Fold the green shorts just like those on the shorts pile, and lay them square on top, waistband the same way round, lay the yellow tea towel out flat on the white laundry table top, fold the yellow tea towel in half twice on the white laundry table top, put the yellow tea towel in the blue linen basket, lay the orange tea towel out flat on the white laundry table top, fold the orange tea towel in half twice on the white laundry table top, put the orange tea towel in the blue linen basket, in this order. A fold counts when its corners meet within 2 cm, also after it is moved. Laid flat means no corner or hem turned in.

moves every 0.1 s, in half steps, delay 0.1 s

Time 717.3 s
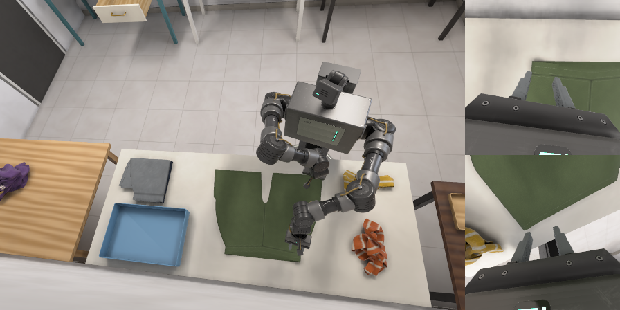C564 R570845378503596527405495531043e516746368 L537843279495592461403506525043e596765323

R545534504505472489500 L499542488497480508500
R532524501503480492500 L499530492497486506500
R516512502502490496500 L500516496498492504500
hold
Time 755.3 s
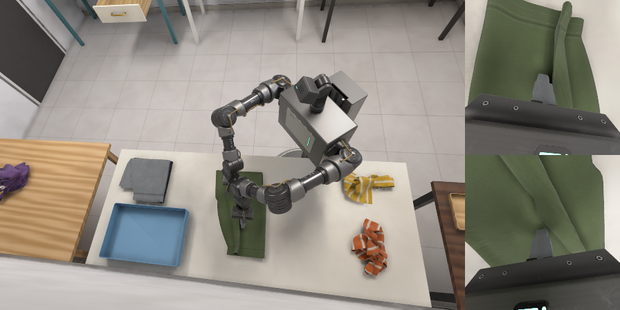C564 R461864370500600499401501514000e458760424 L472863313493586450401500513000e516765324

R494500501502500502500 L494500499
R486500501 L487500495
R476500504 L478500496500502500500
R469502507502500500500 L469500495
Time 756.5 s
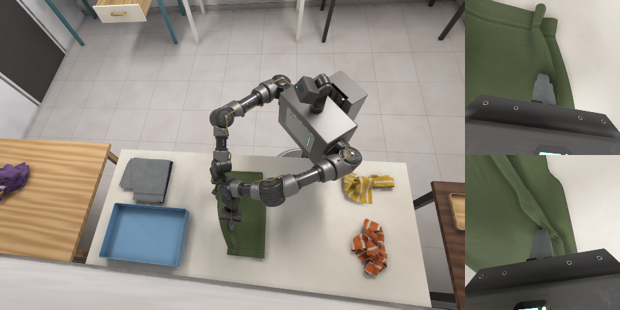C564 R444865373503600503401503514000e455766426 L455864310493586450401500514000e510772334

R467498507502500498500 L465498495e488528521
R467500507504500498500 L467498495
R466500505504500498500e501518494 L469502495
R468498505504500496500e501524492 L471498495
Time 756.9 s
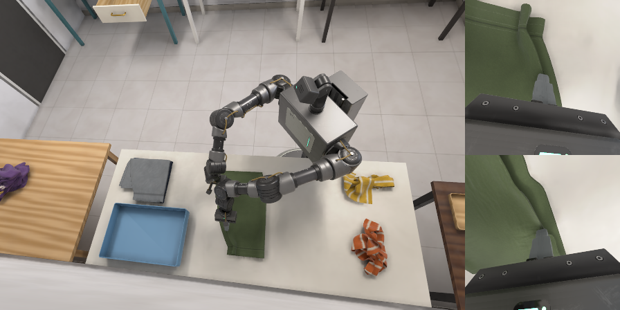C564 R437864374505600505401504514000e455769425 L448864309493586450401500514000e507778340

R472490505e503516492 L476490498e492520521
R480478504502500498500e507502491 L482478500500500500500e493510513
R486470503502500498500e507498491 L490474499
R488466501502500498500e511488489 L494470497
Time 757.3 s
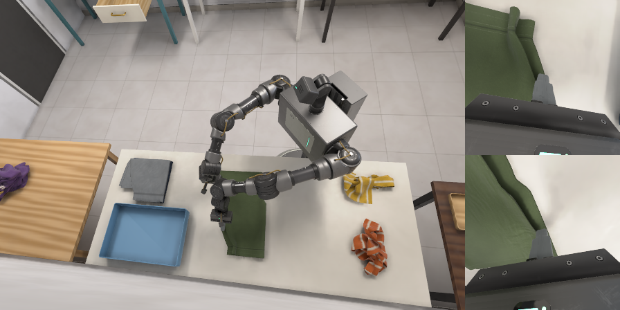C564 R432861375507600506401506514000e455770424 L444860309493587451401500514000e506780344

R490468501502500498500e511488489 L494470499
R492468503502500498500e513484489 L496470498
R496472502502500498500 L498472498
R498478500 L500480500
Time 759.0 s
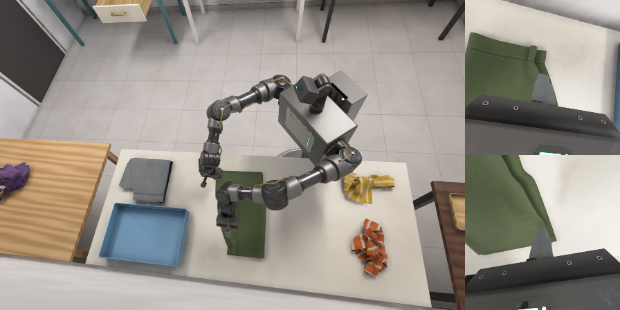C564 R436849381506600503401505514000e450759437 L457849297491583445401499514000e517765324

R531480529492502505500 L547504451492500501500
R535478533492500505500 L547510449492500501500
R539480532492500505500 L543522449494500501500e526502463
R539480532492500503500 L539532452494500501500
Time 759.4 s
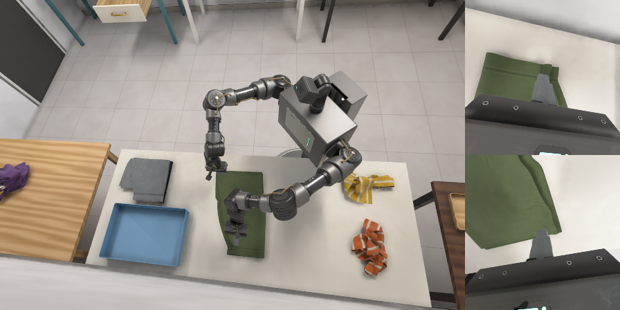C564 R443845387502600497401502514000e445755449 L466850286491579440401500514000e523764314

R531484525492500503500 L525544465494500501500
R520490516494500503500 L512552477494500501500
R509496507 L497548488
L490534497
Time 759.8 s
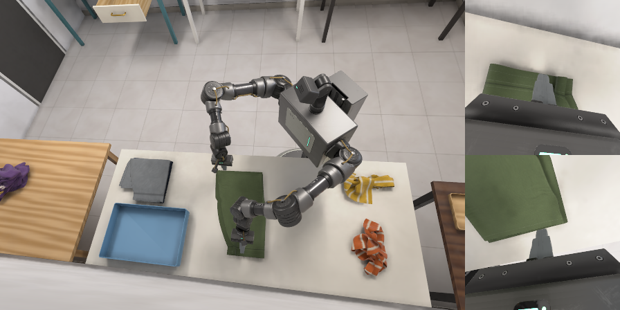C564 R449843391499600492401500514000e443753455 L471860279491577437401500514000e524771312

R500500502500500500500 L490518501
hold
hold
hold
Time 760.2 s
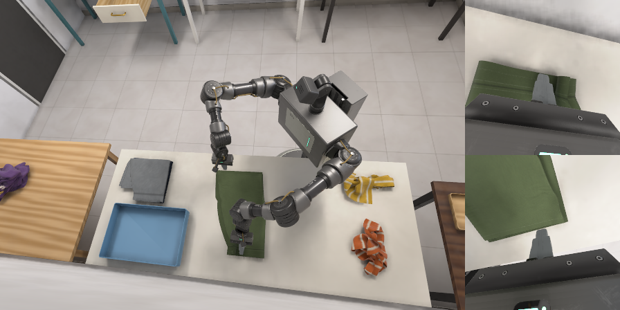C564 R449843392499600492401500514000e443753455 L469863279491577437401500515000e523773313

L494502501
L488502501
L480502504e491516509
L474502505e491524509
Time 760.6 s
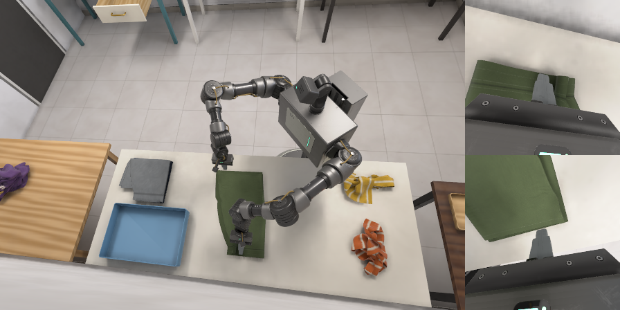C564 R449843391499600492401500514000e443753455 L468864279491577437401500515000e521775314

L472502505e483524516
L472502503498498500500e482518524
L472502503e481514528
R500498500 L472500503
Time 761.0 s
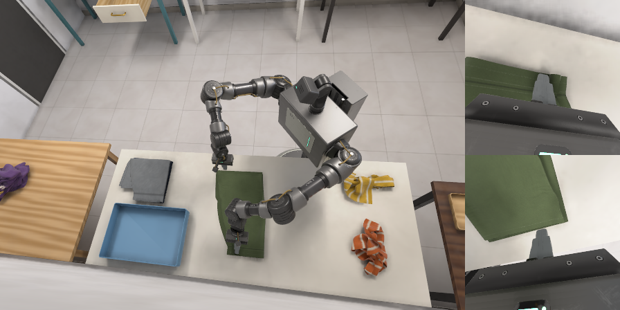C564 R449843391499600492401500514000e443753455 L462864280491577436401500514000e518779318

L472502503
L472502503
L470502503
L472498503
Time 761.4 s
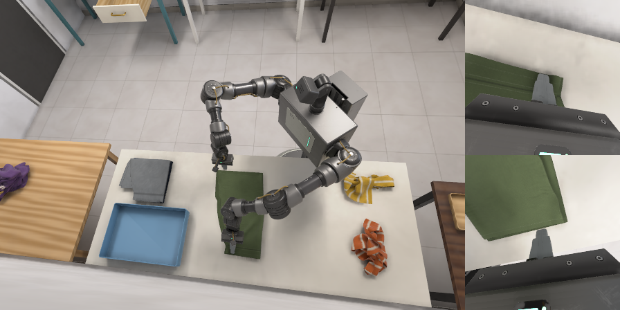C564 R449842391499600492401500514000e443753455 L456864281491576436401500513000e514782324

L479492506
L486484505e497504506
L493478507
L497476506
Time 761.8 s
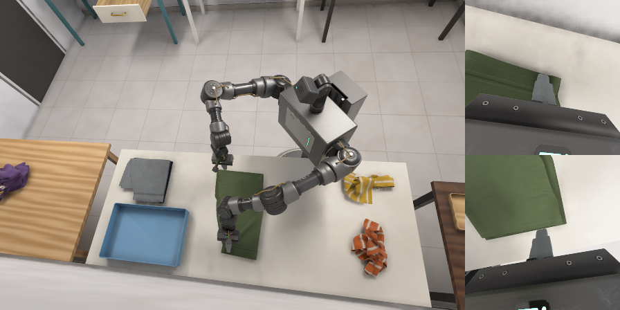C564 R449843392499600492401500514000e443753455 L452862282491576436401500513000e513783327

L497472508
L499474508
L501478506
L500484504
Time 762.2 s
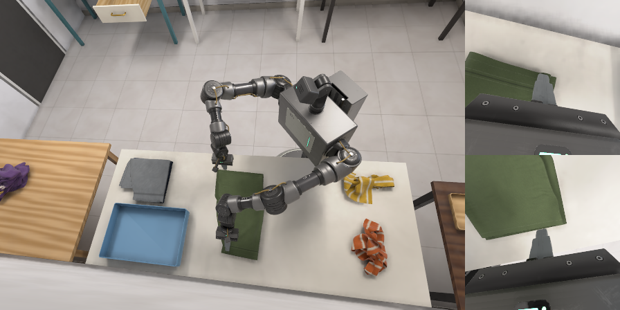C564 R449842392499600492401500514000e443753455 L452857283491576436401500514000e513779327

L500492502
hold
hold
hold
hold
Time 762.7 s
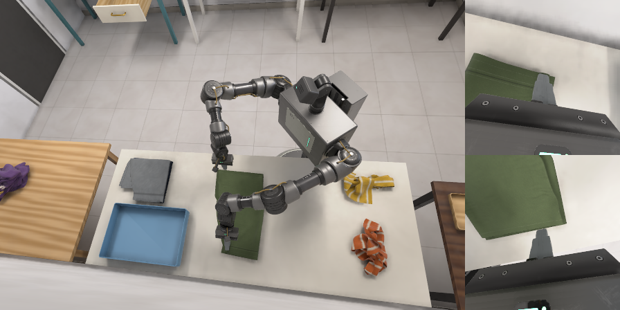C564 R449842391499600492401500514000e443753455 L452855284491576436401500514000e513779327

L498502498
L496504498502500500500
L492506497504502500500
L489508495504502500500
L489510495504500500500
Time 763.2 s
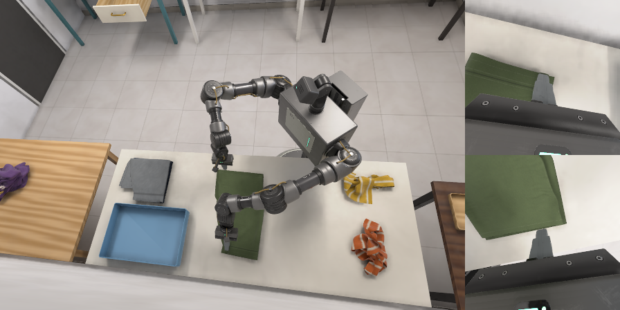C564 R449842391499600492401500514000e443753455 L450856283491578437401500514000e512780328

L490512497504500500500
L492514499
L494516501
L494514501
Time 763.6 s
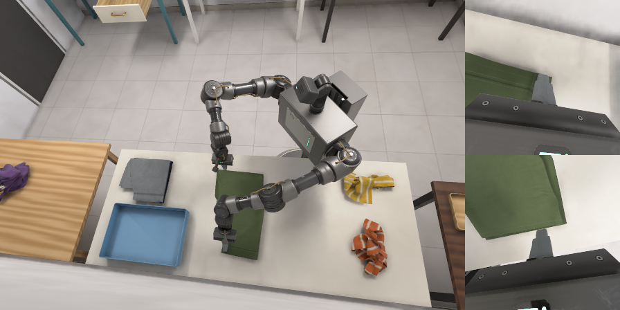C564 R449842391499600492401500514000e443753455 L448859283491579439401500514000e511783330

L494514501
L496516500
L496516500
L496512500
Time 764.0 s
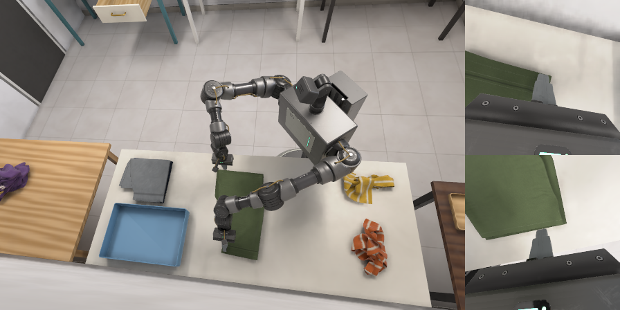C564 R449842391499600492401500514000e443753455 L447862283491579439401500514000e510788334

L496510500
hold
hold
hold
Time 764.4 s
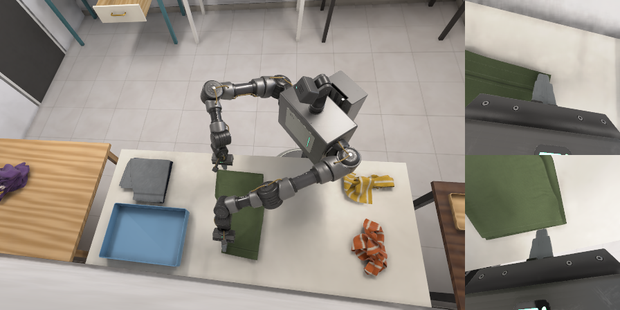C564 R449842391499600492401500514000e443753455 L447864283491579439401500514000e509790335

L500500500
L500502500
L500504502
L500504500
L500504500
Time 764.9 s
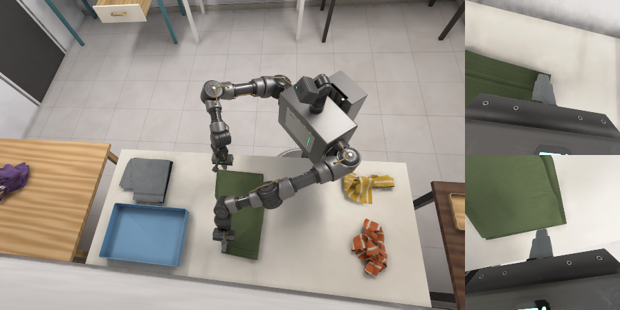C564 R449842391499600492401500514000e443753455 L447865283491579439401500514000e509790335

hold
hold
L500504500
hold
hold
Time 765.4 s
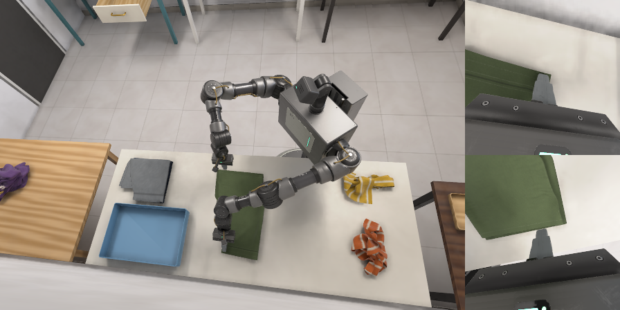C564 R449842392499600492401500514000e443753455 L446865283491579439401500514000e509791336

L502504500
hold
hold
L500504500
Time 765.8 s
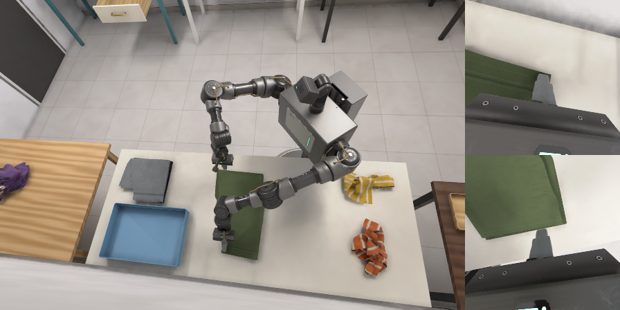C564 R449842392499600492401500514000e443753455 L447865283491579439401500514000e509790335

hold
hold
L500492500
L500484500
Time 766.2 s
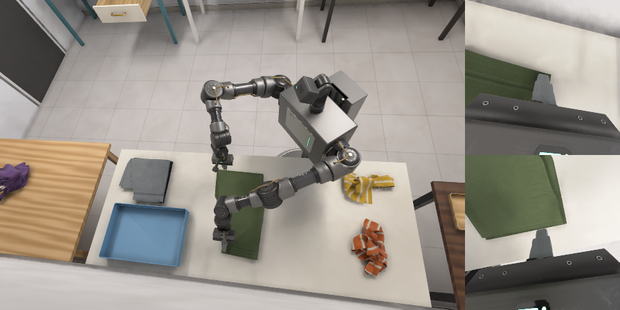C564 R449842392499600492401500514000e443753455 L446864283491579439401500514000e509790335

L500470502
L502458504502498500500
L503454514
L504460524
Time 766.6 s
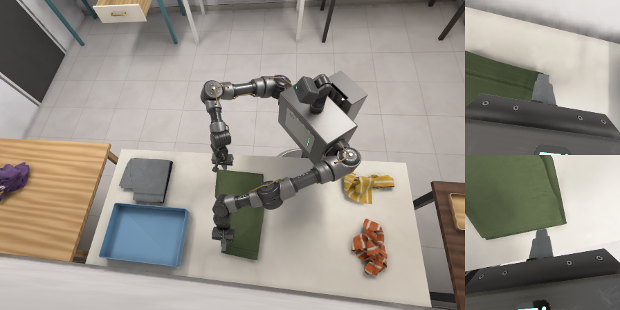C564 R449842391499600492401500514000e443753455 L447857284492579440401500514000e509784334

L505468532
L506474536500500500500
L505478532
L505486526
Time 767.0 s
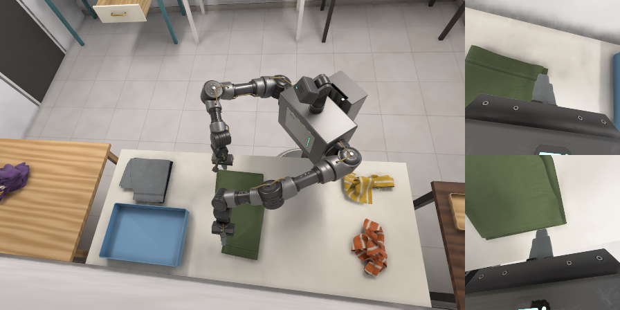C564 R449842391499600492401500514000e443753455 L448851291491579440401500514000e510777332

hold
L500500504
hold
hold
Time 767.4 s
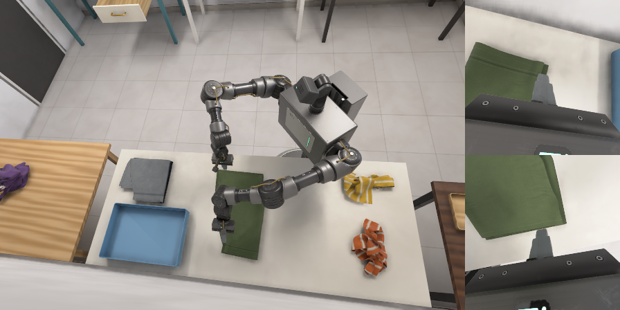C564 R449842391499600492401500514000e443753455 L448850293492579440401500514000e510776332

L504500496500500500510
L507500491500500500511
L511500487
L514500482500500500511
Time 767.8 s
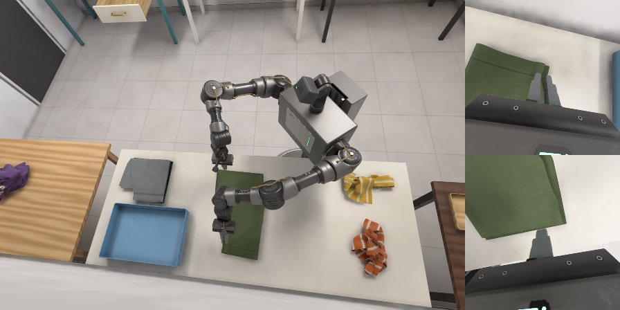C564 R449842391499600492401500514000e443753455 L449850291492579439401500514011e511776330

L516502480
L516504480500500500510
L514504481
L514506479500500500511
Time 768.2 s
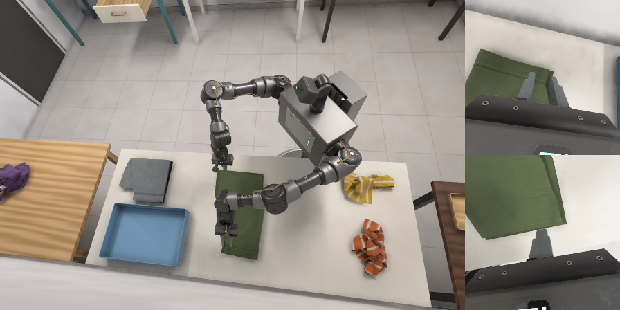C564 R449842391499600492401500514000e443753455 L452851287491579439401500514030e514775325

L512510479
L510512481
L506516483498500500500
L503520486
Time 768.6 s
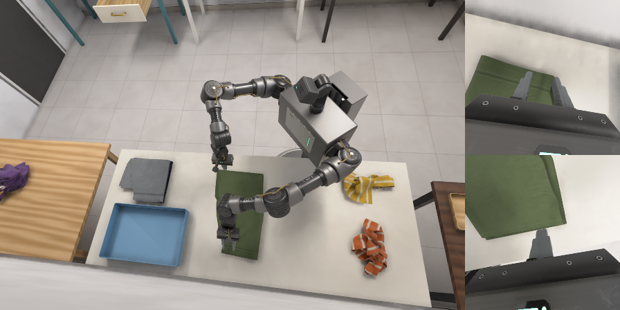C564 R449842391499600492401500514000e443753455 L454854283491579439401500514041e516776322

L501522490
L501522492500500500503
L500524496
L498524498
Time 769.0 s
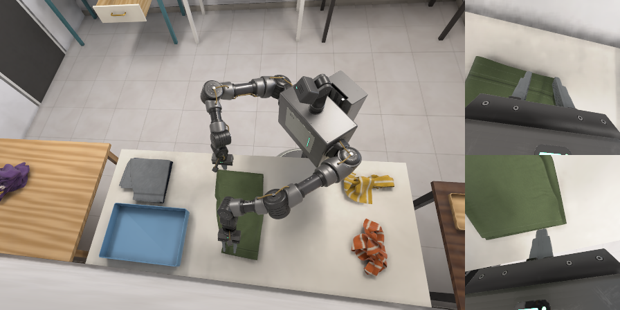C564 R449842391499600492401500514000e443753455 L454859281491579439401500514044e515780322

L494522501
L494522503
L494520503
L496514500
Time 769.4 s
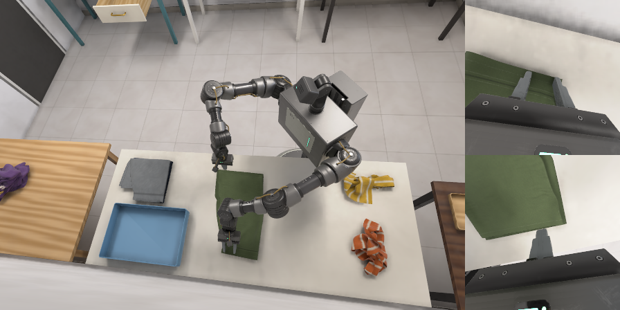C564 R449842391499600492401500514000e443753455 L453863281492579439401500514044e514784324

hold
L500502500
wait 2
L500502500
L500504500
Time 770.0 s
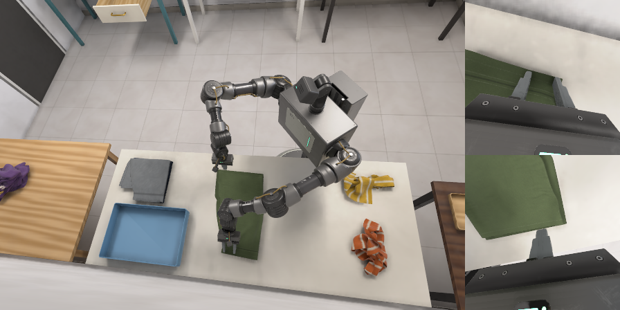C564 R449842391499600492401500514000e443753455 L453864281491579439401500514044e514785325

hold
hold
L500504500
hold
hold
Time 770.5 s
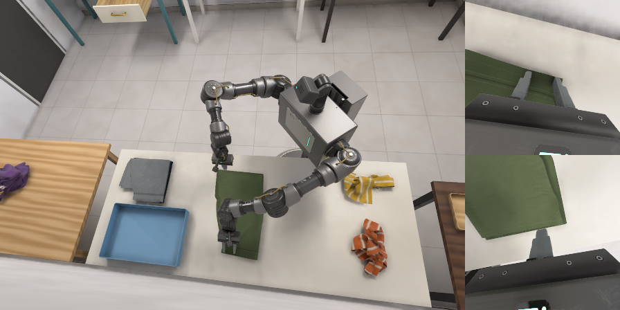C564 R449842392499600492401500514000e443753455 L453865281491579439401500514044e514785325

L500504500
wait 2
L500504500502500500496
L502504500
L504504500500500500494
L504506498
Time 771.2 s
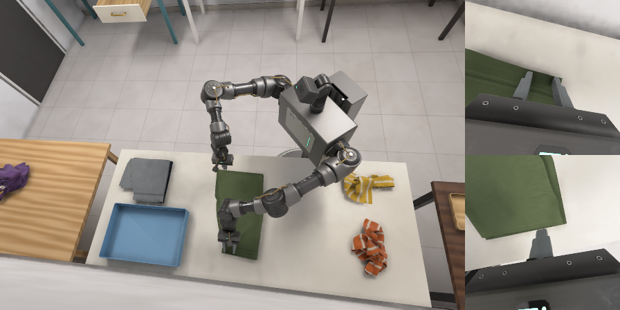C564 R449842392499600492401500514000e443753455 L453865281491579439401500514036e514785324

L506506499500500500496
L506504499
L506504497502500500495
L508506497
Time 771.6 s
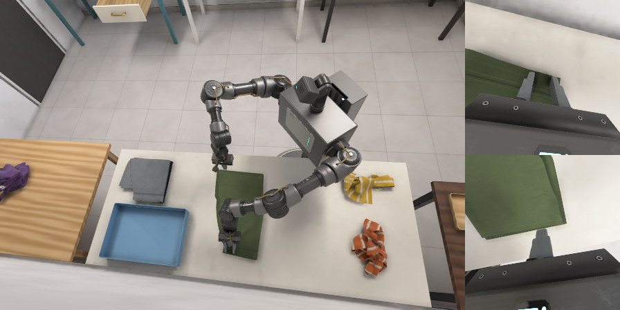C564 R449842392499600492401500514000e443753455 L454865281491578439401500514028e515785323

L508506497502500500496
L508506497
L506506497500500498496
L506504497
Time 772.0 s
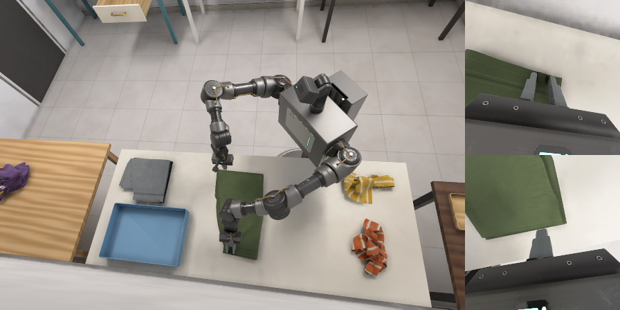C564 R449842392499600492401500514000e443753455 L455865281491579439401500514020e515784322

L506506497500500500495
L508506497
hold
L506506497
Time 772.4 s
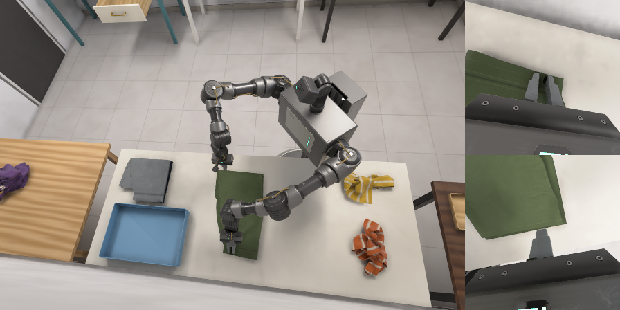C564 R449842392499600492401500514000e443753455 L456865281491578439401499514016e516784321

hold
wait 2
L502504498502500498504
L500506498
L498506498500500498508
